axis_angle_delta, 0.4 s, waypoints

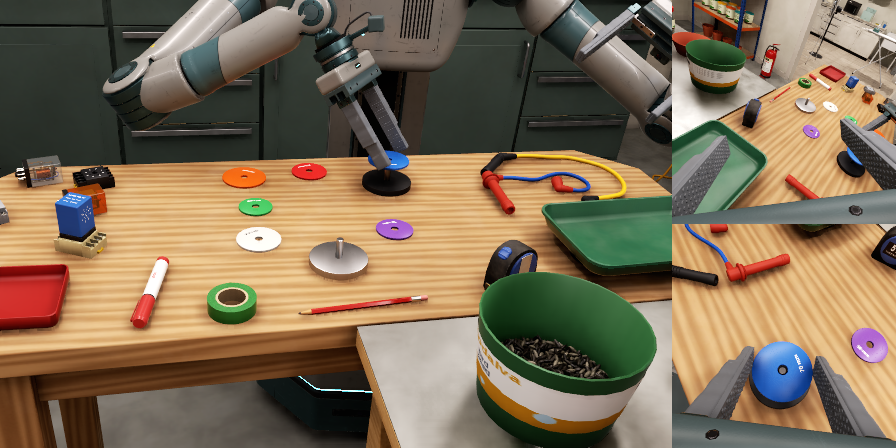R 488 -22 63, 27 54 -80, 90 -44 0, 69. L 554 300 227, 55 -74 -39, -60 -67 43, 128. Camera 1564 -153 555, -86 4 -51, 1 100 6

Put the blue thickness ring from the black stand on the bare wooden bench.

right position: 0.0 0.0 1.6; rotation: 0.66 -0.72 0.22 0.4; gripper: 5.9
left position: 0.0 0.0 0.0; rotation: 0.68 -0.73 -0.01 0.1
